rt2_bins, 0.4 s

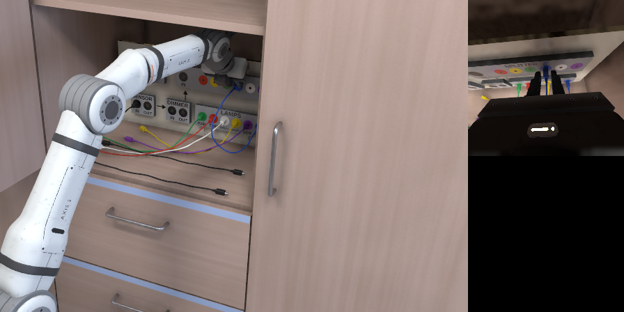R 803 -130 199, 77 0 -63, -1 -100 0, 20. Base. Camera -530 -619 655, 85 31 -43, 36 -93 5

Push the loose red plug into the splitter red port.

0 105 153 136 127 114 158 209 128 128 128
